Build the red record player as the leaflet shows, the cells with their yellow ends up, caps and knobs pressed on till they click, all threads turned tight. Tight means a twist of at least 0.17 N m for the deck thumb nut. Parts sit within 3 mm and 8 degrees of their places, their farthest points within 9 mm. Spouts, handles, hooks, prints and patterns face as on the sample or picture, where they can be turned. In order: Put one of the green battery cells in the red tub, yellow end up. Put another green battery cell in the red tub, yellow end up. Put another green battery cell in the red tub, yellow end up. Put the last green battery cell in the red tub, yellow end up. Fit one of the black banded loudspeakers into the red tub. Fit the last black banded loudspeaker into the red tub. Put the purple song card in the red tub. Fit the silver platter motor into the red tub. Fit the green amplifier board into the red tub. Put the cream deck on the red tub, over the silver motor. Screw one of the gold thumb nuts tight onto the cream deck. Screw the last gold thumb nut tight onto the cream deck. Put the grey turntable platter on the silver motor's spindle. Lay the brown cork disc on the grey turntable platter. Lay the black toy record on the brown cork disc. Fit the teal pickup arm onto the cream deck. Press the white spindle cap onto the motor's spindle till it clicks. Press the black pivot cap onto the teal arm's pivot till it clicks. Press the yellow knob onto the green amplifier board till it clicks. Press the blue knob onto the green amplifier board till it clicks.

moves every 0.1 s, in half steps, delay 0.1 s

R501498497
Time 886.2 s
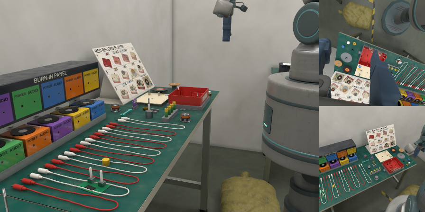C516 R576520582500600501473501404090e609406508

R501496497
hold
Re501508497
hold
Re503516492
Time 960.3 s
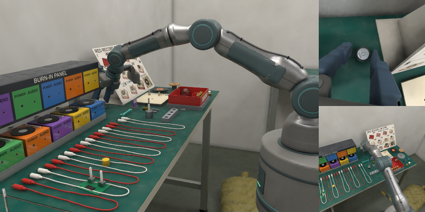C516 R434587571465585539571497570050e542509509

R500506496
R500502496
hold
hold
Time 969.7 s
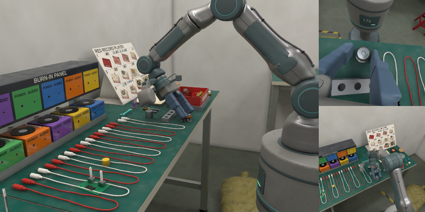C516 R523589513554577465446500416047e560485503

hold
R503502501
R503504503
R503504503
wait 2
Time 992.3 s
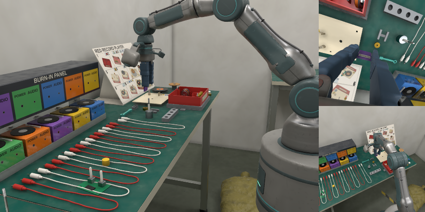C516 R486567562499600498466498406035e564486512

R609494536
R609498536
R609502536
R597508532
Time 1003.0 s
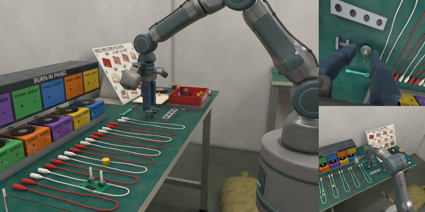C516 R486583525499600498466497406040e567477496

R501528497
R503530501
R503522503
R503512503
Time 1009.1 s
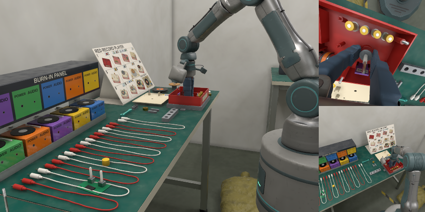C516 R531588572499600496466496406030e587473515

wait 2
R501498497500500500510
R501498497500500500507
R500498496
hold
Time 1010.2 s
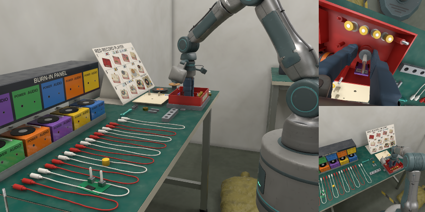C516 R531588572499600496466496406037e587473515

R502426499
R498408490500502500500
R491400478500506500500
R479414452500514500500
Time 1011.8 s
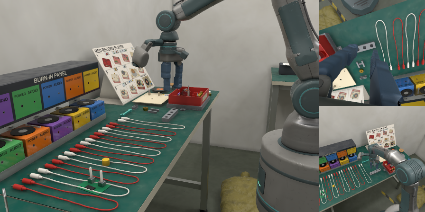C516 R505562515498600499419498442037e590463486

R453498394498532501500
R454498396499532503500
R452498396501532502500
R454500396501532502500
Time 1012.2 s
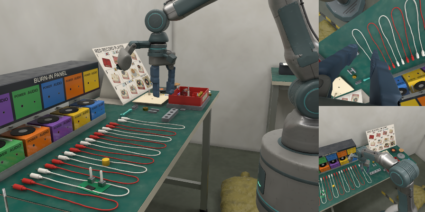C516 R495562494498600499408498461037e585464480

R453498394498532501500
R454498396498532501500
R452498396499530503500
R454498396499530503500
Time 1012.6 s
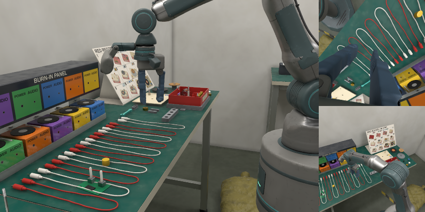C516 R486562472498600500401498483037e577468473

R454498396499532503500
R455498397499532503500
R455498397499532503500
R454498396499532503500
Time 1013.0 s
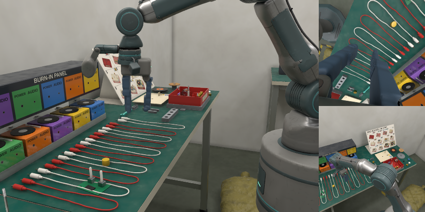C516 R476563451497600501400497505037e568473465

R452498396499532503500
R453498398501530502500
R455498397499530503500
R455504397498530501500
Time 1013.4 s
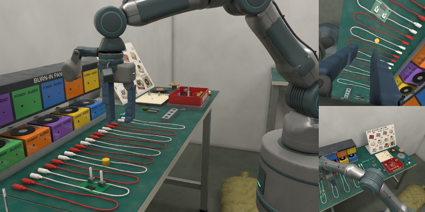C516 R466563429496600502404496528037e558483455

R456516401498530501500
R464540420501526502500
R479562446499516503500
R490566476499508503500
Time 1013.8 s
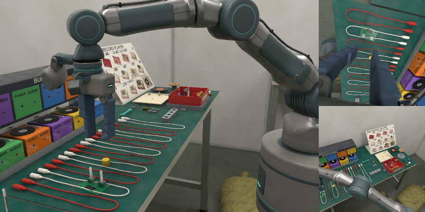C516 R457567409497600503412496547037e547499443

R498554494
R503536501
R503522503
R503510501
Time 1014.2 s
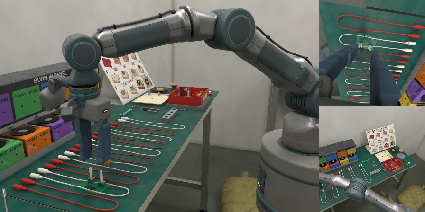C516 R455579406496600503414495550037e545503441

hold
hold
hold
hold
hold
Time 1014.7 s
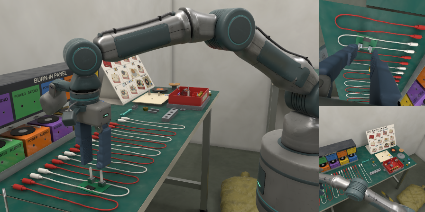C516 R455580406496600503413495550037e545503441

R501496504
R502496506
hold
hold
hold
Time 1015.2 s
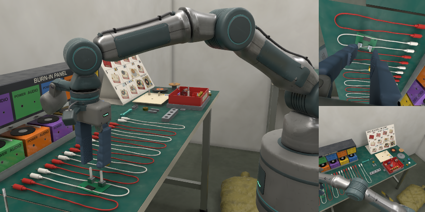C516 R455580406496600503413495550037e545503441

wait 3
R502500499500500500517
R499506498
R499520498
R502528499
R506530500
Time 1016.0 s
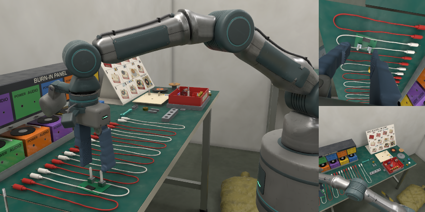C516 R454582406496600503413495550054e544505441

R506522500
R506510500
hold
hold
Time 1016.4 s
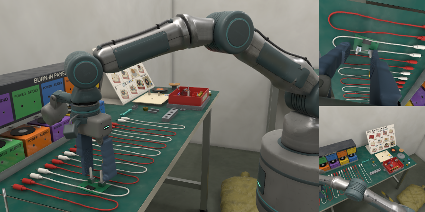C516 R455587405496600503413495550054e544505440

hold
R503498501500502500460
R503498501500502500460
R503498501500500500460
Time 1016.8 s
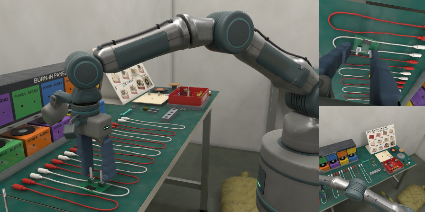C516 R455587405496600503414495551045e544505440

R503496501498500501461
hold
R503496501500500500500
hold
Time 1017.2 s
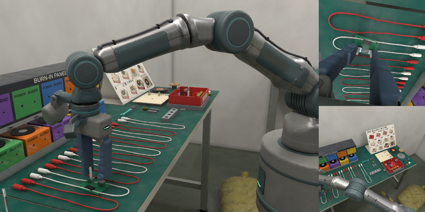C516 R455587405496600502414495551038e544505441

hold
hold
R501482504
R501464504
R504436505
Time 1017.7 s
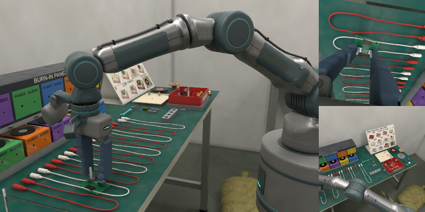C516 R455587405496600503414495550038e544505440

R509418512
R516402530
R525404552500498500500
R537424576
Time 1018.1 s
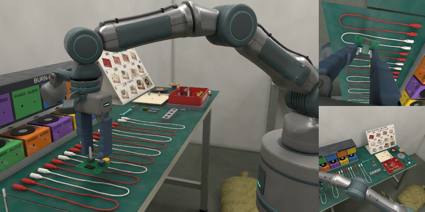C516 R456572408496600503414495550038e547500443

R546448594499498498500
R550474605499498498500
R552488609500496500500
R552496609
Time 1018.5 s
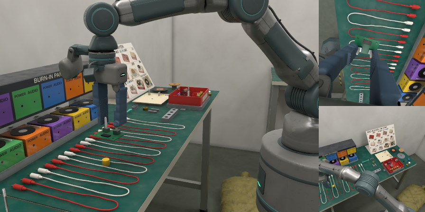C516 R464561425496600502413496549038e557484453

R554496608502498499500
R554496608502498499500
R552496609502496499500
R552496609
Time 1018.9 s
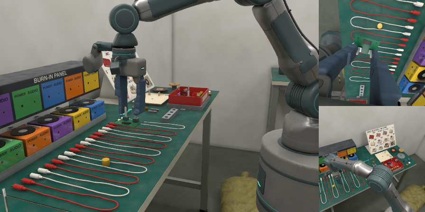C516 R475561447496600502412495547038e568474464

R551496607500498500500
R551496607502498499500
R552496609502496499500
R552498609
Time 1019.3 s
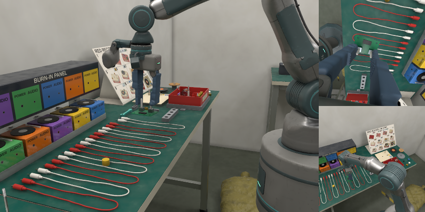C516 R485561469495600502411495545038e578467472

R552498609500498500500
R552496609502498499500
R552496609502496499500
R551498607
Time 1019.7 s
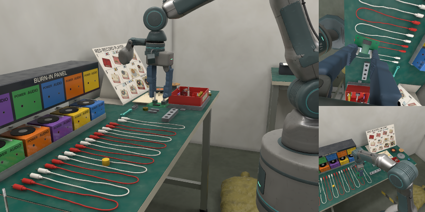C516 R495561491495600502410495543038e587463479

R549498607
R549496607502498499500
R551496607502496499500
R551498607
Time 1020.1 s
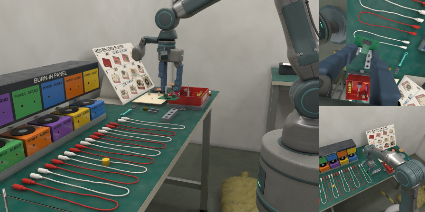C516 R505560513496600502409495542038e592462485

R549498607500498500500
R549498607500498500500
R549496607502496499500
R550496605
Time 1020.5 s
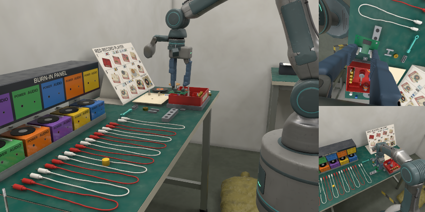C516 R515561535495600501408495540038e596462491

R550498605502498499500
R551498607502498499500
R549498607502496499500
R549498606
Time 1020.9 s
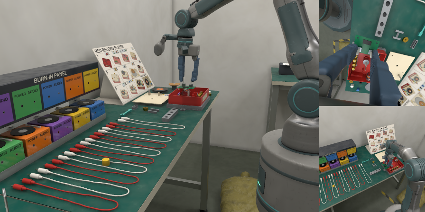C516 R526560557495600501407495538038e597463498

R549498606502498499500
R549500606502498499500
R548504604
R544514594502498499500
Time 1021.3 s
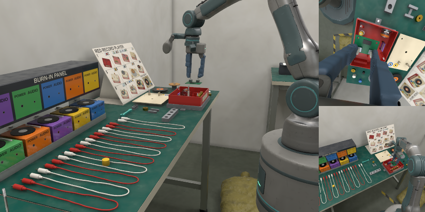C516 R536561579496600501407495536038e596466508

R538524580
R525532552502498499500
R512532525
R504526505
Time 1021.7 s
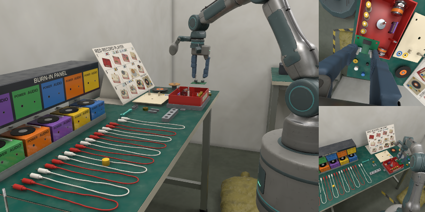C516 R543566596496600501406496535038e595471519

R502516499
R501506497
hold
hold
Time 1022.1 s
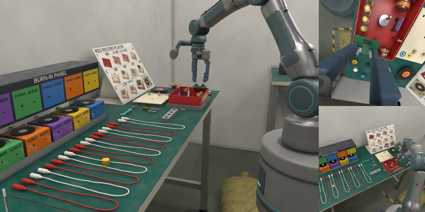C516 R544570597496600502406496534038e595472520

hold
hold
R500496496
R500498494
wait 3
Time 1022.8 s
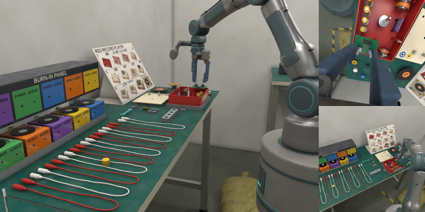C516 R544570596496600502406496534038e595472520

hold
R501496497
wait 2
R504508499503500501500
R504520499
R503526497503502501500
R501524497
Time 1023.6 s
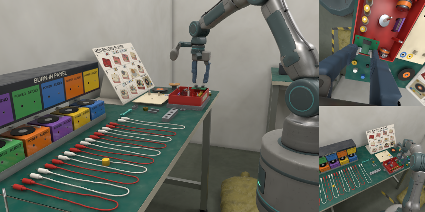C516 R544572596496600503406495534038e595472520

R501518497
R501512497
R503506497
R501504497
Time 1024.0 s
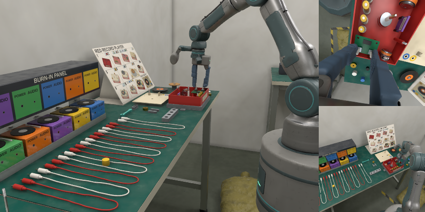C516 R544577596495600504407495535038e594473521

R502502499
hold
hold
hold
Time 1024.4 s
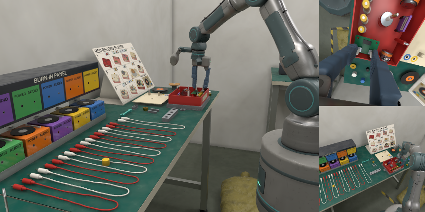C516 R544578596495600504407495535038e594473522

R501498497
R501502497
hold
R501502497
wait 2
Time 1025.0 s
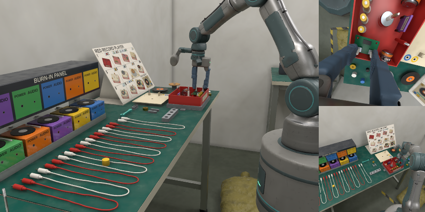C516 R544579596495600504407495535038e594473522

hold
R501496497500500500510
R501496497500500500505
hold
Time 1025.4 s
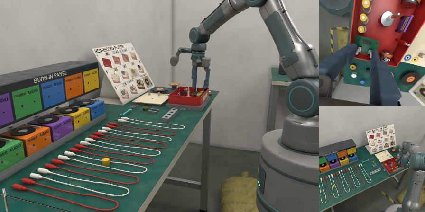C516 R544579596496600503406495535047e594473522

R499498498
hold
hold
hold
